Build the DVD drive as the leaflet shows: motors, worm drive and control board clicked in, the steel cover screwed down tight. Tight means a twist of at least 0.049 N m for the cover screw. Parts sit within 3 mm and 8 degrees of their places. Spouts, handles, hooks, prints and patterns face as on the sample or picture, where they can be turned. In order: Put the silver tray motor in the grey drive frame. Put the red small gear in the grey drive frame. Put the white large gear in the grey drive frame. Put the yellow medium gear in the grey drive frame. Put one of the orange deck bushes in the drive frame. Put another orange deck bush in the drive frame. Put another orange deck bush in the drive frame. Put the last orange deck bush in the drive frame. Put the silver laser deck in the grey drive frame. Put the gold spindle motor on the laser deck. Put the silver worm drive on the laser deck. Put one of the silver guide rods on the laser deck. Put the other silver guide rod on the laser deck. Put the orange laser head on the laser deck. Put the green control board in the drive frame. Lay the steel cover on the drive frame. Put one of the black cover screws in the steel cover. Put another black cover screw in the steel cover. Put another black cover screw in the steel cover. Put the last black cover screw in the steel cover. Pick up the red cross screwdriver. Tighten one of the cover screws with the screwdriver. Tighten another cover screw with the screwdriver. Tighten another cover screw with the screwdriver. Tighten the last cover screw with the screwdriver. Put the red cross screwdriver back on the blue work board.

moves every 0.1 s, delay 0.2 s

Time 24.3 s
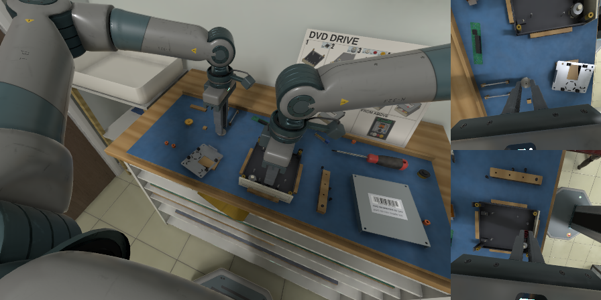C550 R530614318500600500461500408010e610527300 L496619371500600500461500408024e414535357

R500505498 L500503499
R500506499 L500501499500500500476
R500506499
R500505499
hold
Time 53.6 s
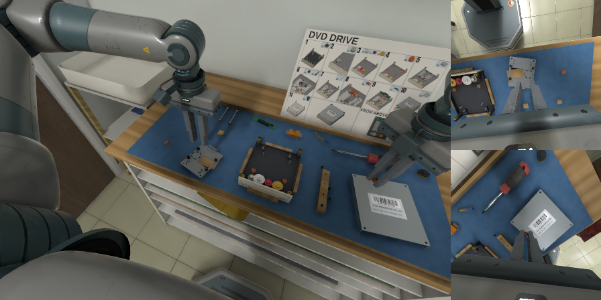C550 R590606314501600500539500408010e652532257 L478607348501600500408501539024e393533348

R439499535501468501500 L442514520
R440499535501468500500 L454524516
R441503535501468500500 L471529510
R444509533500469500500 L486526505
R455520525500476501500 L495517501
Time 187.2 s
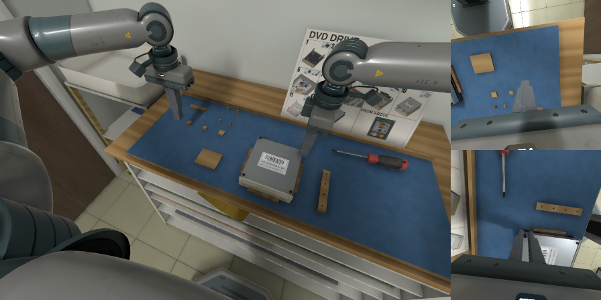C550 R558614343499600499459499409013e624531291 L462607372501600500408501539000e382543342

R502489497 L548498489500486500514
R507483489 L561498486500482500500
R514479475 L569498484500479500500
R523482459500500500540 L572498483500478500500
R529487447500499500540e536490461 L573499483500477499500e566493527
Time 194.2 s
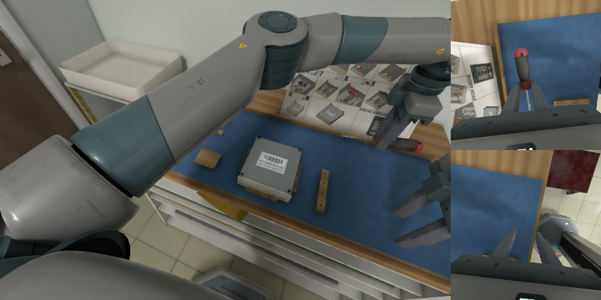C550 R591606284499600499462499408055e658529234 L607604343505600500466501406026e515536337

R495468536506500514500 L442470498488503472500
R494459546508500518500 L440469498488503471500
R493454551509500519500e501499496 L442470498488503473500
R493451554509500521500e500499500 L449474498489502476500
R494450555509500521500 L458479498491502481500
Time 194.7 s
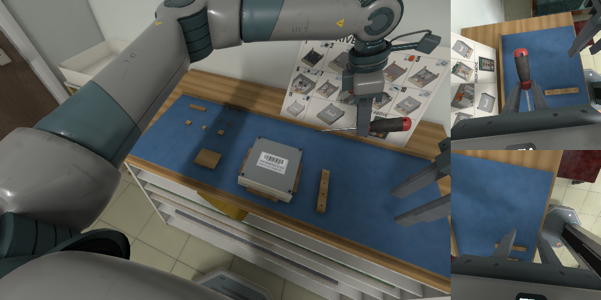C550 R590597294485599505462499408055e659529231 L587590342540590486464502407026e475537359

R494450555509500521500 L469485498494501486500
R494450555510500521500 L479489499496501491500
R494450554510500521500
R494452551510500520500
R495457545508501518500e496503519 L497498499
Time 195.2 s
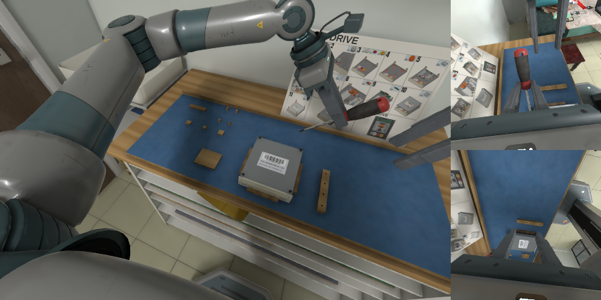C550 R588578316458589515463498407055e659529233 L572582342561575476462501407026e448547364

R496464537507501515500 L498498499499500499500
R496473527505501511500
R497481518504500507500
R497488510
hold
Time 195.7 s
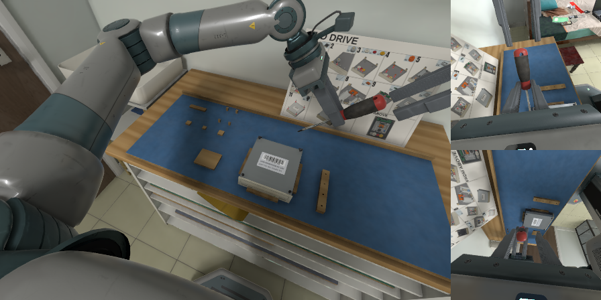C550 R586563333439575524463499407055e658531239 L570582342563574475462500407026e445549364

hold
R499499500
hold
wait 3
L500500499
hold
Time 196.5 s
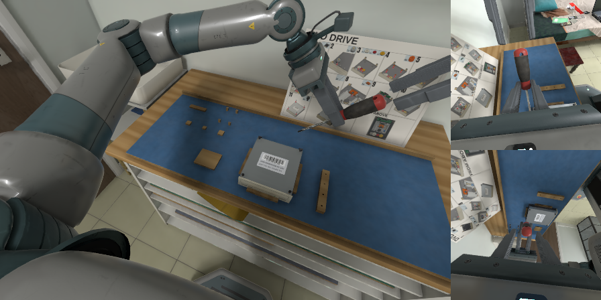C550 R586560336436573525463500407055e658531241 L570582342563574474462500407026e445549364

hold
hold
R492506501
R486513504
R478523507
R474528510
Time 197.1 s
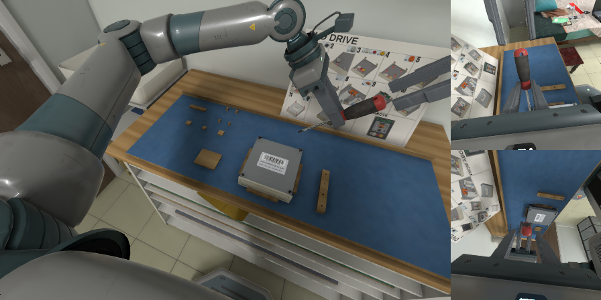C550 R585561336436573525463500407055e657531241 L571582342563574475462500407026e445549364

R472530511
R472529510
R477524508
R483517505e496504512
R489510503
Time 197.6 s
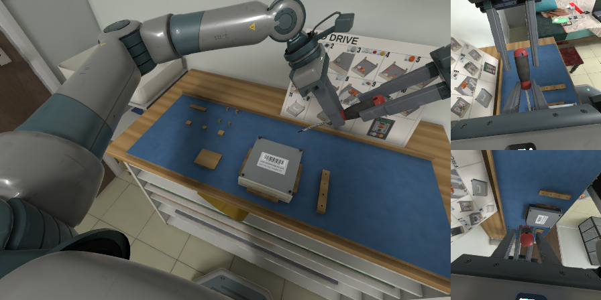C550 R576572340436573525463499407055e656534247 L571582342563574475462500407026e445549364

hold
hold
hold
hold
R499499499500500500460
R499499499500500500460
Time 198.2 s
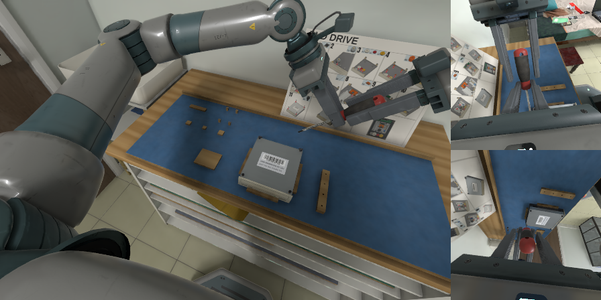C550 R573576341436573525463500407055e655535249 L571582342563574475462500407026e445549364

R499499499500500500460
R500499500500501500490
R500499500500501500490
R500499500500501500490
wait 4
L499499498501500500524
hold
hold
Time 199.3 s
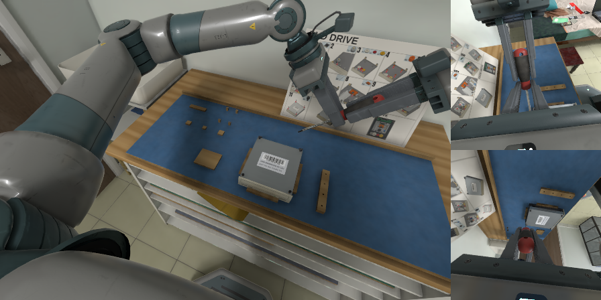C550 R573576341436573525463499407033e655535249 L571582342563574474462500407026e445549364

hold
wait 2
L496496500
L492491502
L484482506
L475472510
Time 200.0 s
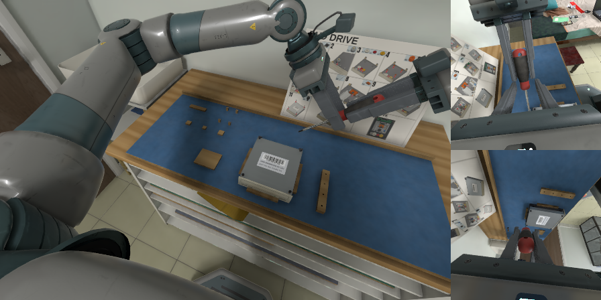C550 R573576341436573525462499407033e655535249 L571582342563574475462501407050e445548364

R496498499500497499500 L463472513500496502500
R491498500499491497500 L450481515499489507500
R484497501498483494500 L442498515498481512500
R476497503498474490500 L438515514496475516500
R470497504498467488500 L438527513495471517500
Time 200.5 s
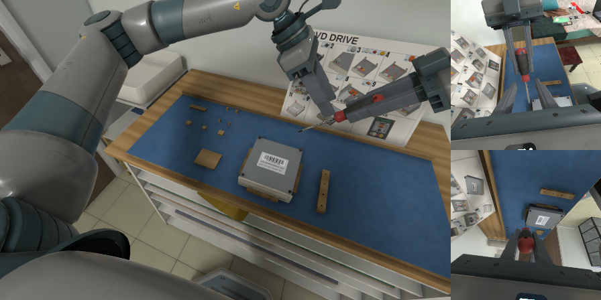C550 R572576341436573524465499406033e655535250 L561574346562575477466500406050e436544363

R467497504499463486500 L438533511493469518500e463488491
R467496504500461485500 L438534510491468518500e466493491
R468495505502460485500 L439534509489468517500e465495490
R468495506504460485500e443480557 L439534507486467516500
R469496507505460486500e442481552 L439534507485467514500
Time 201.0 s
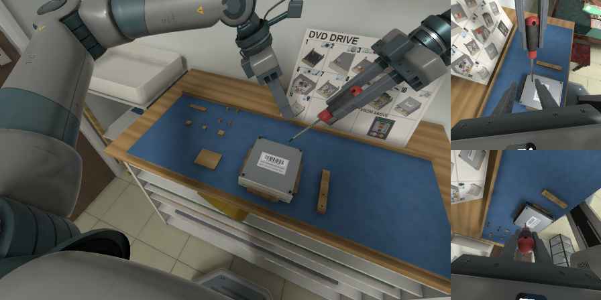C550 R562575343444583496506499400033e642531272 L537583351550586492504489401050e420538359

R469496508507461486500 L440533506483466512500
R470496509508461487500 L441533505482466511500
R470496510509461488500 L442533504481466509500
R470495511511460489500 L444532504481466507500
R470495512512460490500 L448529504482468505500
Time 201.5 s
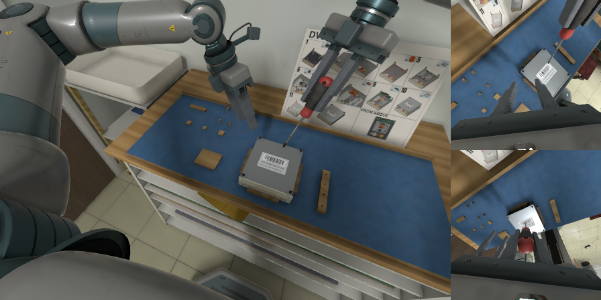C550 R550574346469593478557500418033e620523292 L513597354536593493550474417050e405540354

R469494513513460492500 L455525503484471503500
R469494513513461493500e459488516 L464520502487476502500
R468494514514461495500 L474514501491482501500
R470498514514463496500 L484509500494489500500
R472504513513466498500
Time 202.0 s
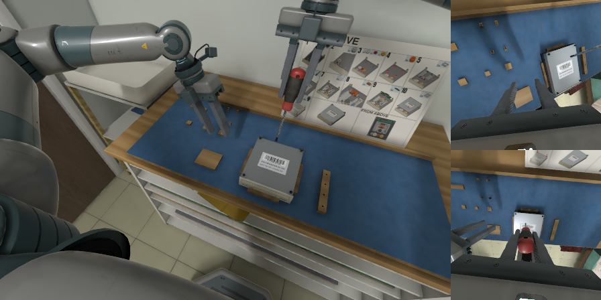C550 R538572351493598483591499459033e602518302 L494608356535592485580462453050e388547346

R478510510510474499500
R486515505507483500500
R494514502
R498510499
hold
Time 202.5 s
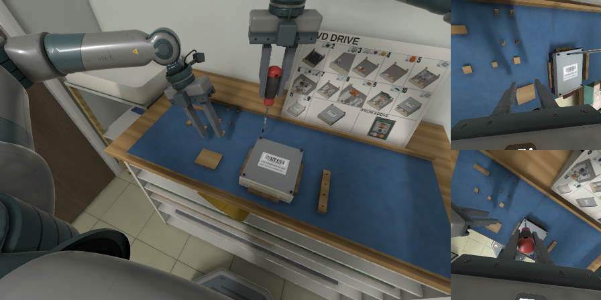C550 R528574356501600498600499500033e594518305 L490611356537592484584460463050e384549343

hold
hold
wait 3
R502499498 L502499499
R503499498
hold
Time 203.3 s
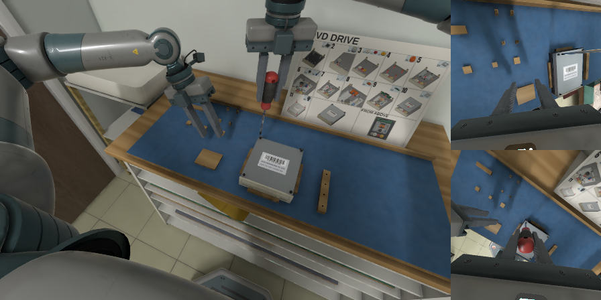C550 R527577356501600500600499503033e594519305 L490611356537592484584460463050e384549343

hold
hold
R500498498
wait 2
R500502498500500499500
R500506498
R500509497
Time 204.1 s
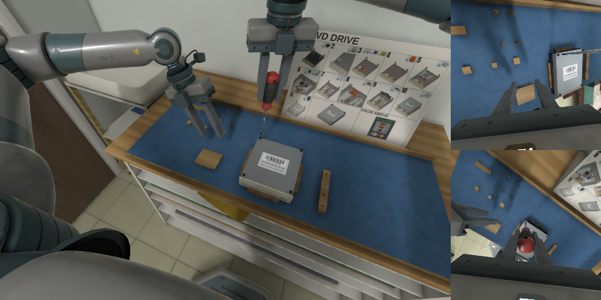C550 R528577356501600500600499503033e595519305 L490611356537592484584460463050e384549343

R501510498500502499500
R501508498500519500500
R500505498500542500500e497496500
R500502498500562500500e496490498
R499502498499573500500
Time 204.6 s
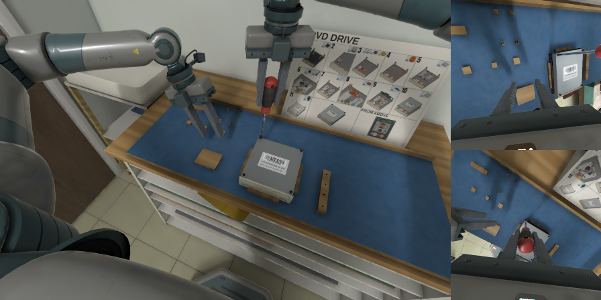C550 R527580356502600500600498494033e595520306 L490611356537592484584460463050e384549343

R499502499499578500500
R499502499499579500500
R499502499499579500500e495485496 L501498499
R499502499500579500500
R499502499500580501500
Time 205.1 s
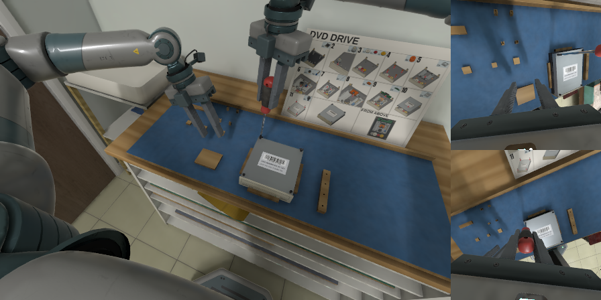C550 R527580356501600498551498414033e593515304 L490610356537592484584460463050e384549343

R499502500500580501500
R500502500500580501500e495483494
R500502500500579501500
R500502500500579501500
R500502500501579501500
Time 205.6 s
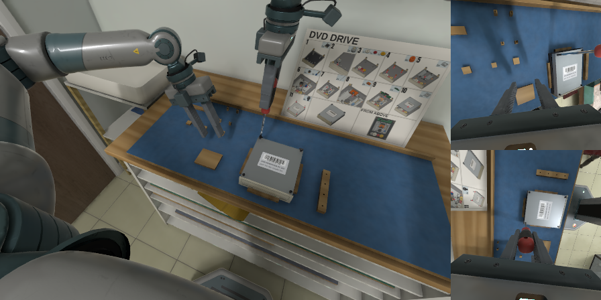C550 R527580357499600498448498414033e592508302 L490610356537592484584460463050e384548343

R500502500501579501500e490477491
R500502500501579500500
R500502500501579500500
R501502499501580500500
R501502499502580500500
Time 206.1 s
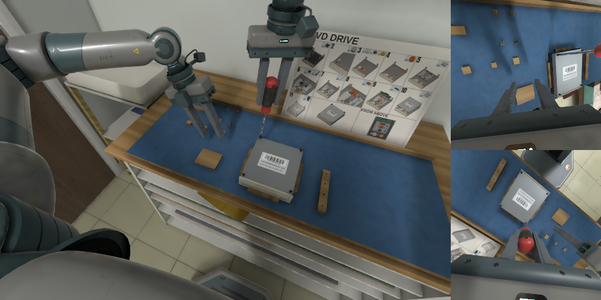C550 R527580357499600499400499493033e588499299 L490610356537592484584460463050e384548343

R501502499502580500500e478473488
R501502499502579500500
R501502499501578500500
R501502499501560500500
R501501499501537500500
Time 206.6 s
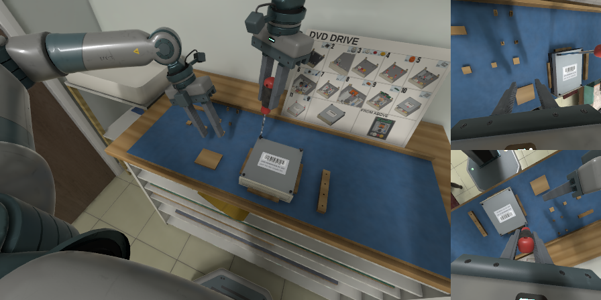C550 R528581357500600501456499590033e581489294 L490610356537592484584460463050e384549344

hold
hold
hold
hold
R501498500501497499500
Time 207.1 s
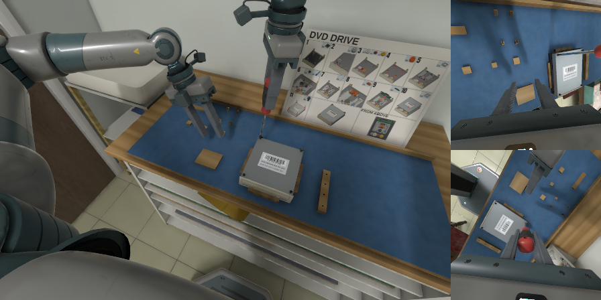C550 R528581357500600501497499600033e576484292 L490611356537592484584460463050e385549343

R501495500501491499500
R500494500501471499500
R500494500501450500500
R500496499501434500500
R500497500500427501500e524526512
R500498499500424501500
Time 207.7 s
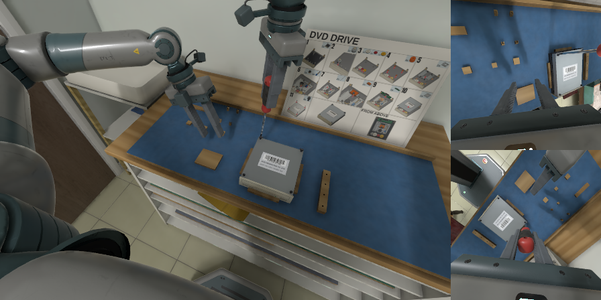C550 R528580357501600502481499598033e578485292 L490611356537592484584460463050e385548343

R499499499500423501500
R499499499500422501500
R499499499501422500500
R499499499501422500500e511527512
R499499498500423500500
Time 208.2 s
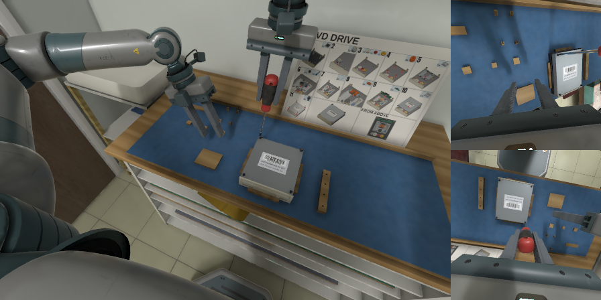C550 R527579357498600501404498527033e587495296 L490610356537592484584460463050e384548343

R499499497500423500500
R499499497500422500500
R500499497500422500500e504523510
R501499497500422500500
R501499497500422500500
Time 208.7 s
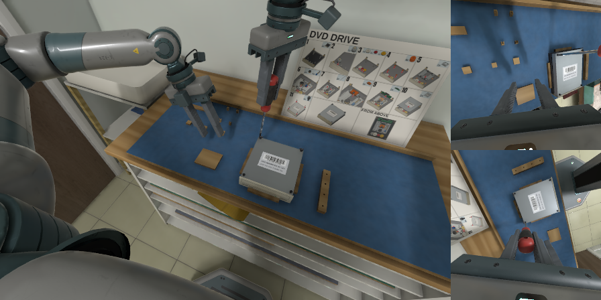C550 R527579357498600499429498430033e592505300 L490610356537592484584460463050e384548343

R501499497500422500500
R501499497499422500500e500519508
R501499497499422500500
R502499497499422500500
R502499497500422500500
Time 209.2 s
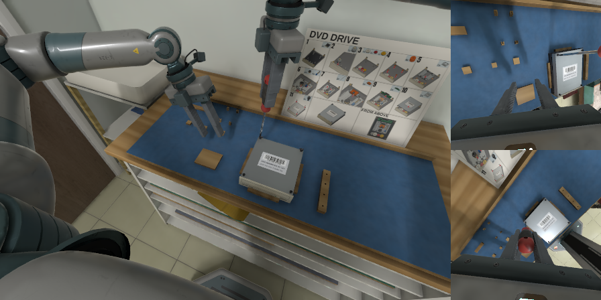C550 R527579356500600498526498404033e593513303 L490610356537592484584460463050e384548343

R502499498500422500500
R502499499500422500500e501514504
R502502499500422500500
R502503499500426500500
R501505499500446500500
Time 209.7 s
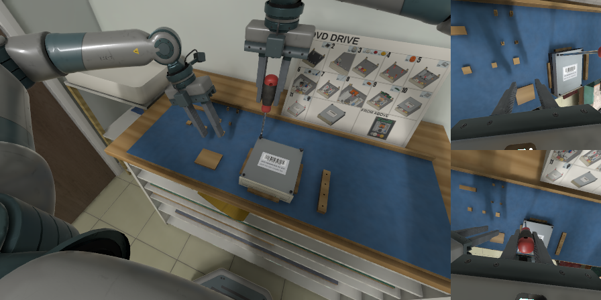C550 R527579356502600499597498476033e594519306 L490610356537592484584460463050e384548343

R501505499500473500500
R501503498500511500500
R501502498500542500500
R500502498500564499500e495490499
R500502498500574499500
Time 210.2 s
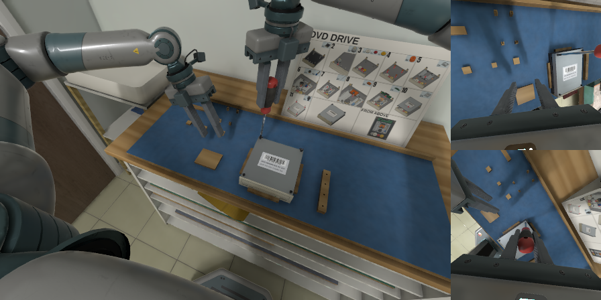C550 R528580356502600500593499537033e595523306 L490610356537592484584460463050e384548343

R499502498500578499500
R499501498500580499500
R499501499499580500500e495486497
R499501499499580500500
R500501499499580500500
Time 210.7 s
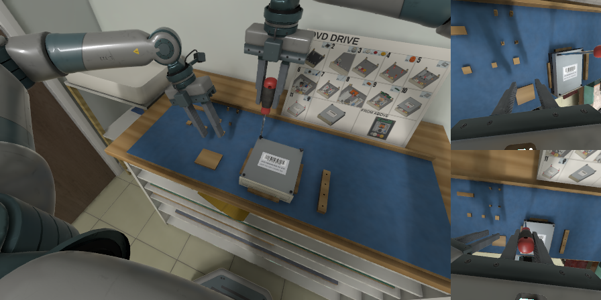C550 R527581356501600499585498447033e594519305 L490611356537592484584460463050e384549343

R499501499500580500500
R500501499500580500500
R500501500500580501500e496483494
R500501500500580501500
R500501500500580501500
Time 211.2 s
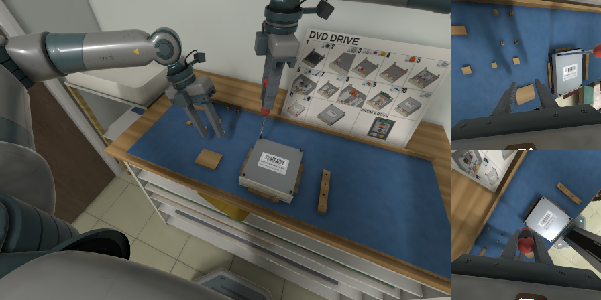C550 R527581357500600498494498400033e593512303 L490611356537592484584460463050e384549343

R500501500500580500500
R500501500501579500500
R500501500501579500500e490477491
R501501499501579500500
R501500499501580500500
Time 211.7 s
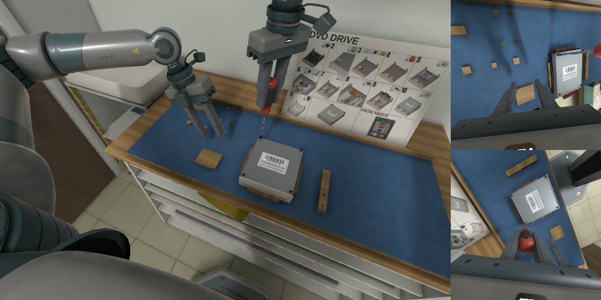C550 R527581357499600499415498448033e591504301 L490610356537592484584460463050e384548343

R501500499501580500500
R501500499501580500500e481473489
R501500499502579500500
R501500498502579500500
R501500498502575499500
